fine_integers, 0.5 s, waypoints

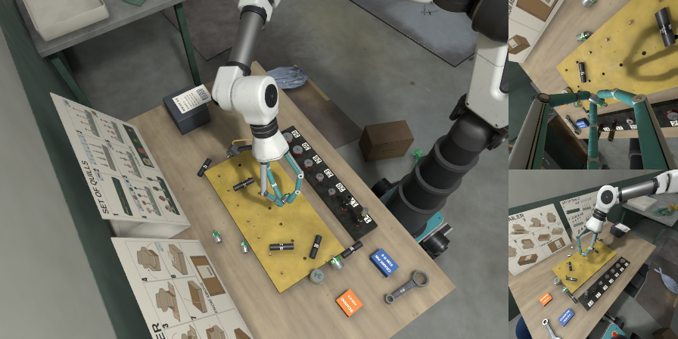R 519 -152 137, 7 45 -89, -90 -35 -24, 14, tips 0 -12 198, 12 7 199, -12 7 199. Base. Camera 765 130 946, -25 -43 -87, -82 57 -4
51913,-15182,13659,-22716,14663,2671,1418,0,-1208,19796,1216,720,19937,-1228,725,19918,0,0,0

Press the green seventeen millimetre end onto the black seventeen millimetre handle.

45746,-12122,17216,-21569,3435,221,0,0,-565,19584,-311,101,19386,275,182,19408,-8,9,-2
